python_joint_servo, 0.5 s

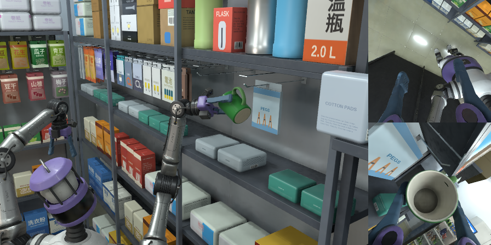R joints 120 -4 15 60 -115 -71 -35, 310 -501 1789, -23 -96 16, -72 28 64, 85. L joints 166 19 -144 62 -26 115 -158, 410 260 1508, 0 0 -100, 0 -100 0, 100. Torso joints 326. Camera -915 -602 2073, 94 21 -27, 22 -98 0
right.servo_j([2.086, -0.064, 0.258, 1.045, -2.015, -1.240, -0.619])
right.gripper.move(0.085)
left.servo_j([2.891, 0.333, -2.508, 1.075, -0.459, 2.008, -2.760])
left.gripper.move(0.100)
torso.move(0.326)

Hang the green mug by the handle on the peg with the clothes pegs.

right.servo_j([2.116, -0.036, 0.242, 0.979, -2.003, -1.188, -0.622])
right.gripper.move(0.075)
left.servo_j([2.892, 0.335, -2.508, 1.077, -0.459, 2.007, -2.760])
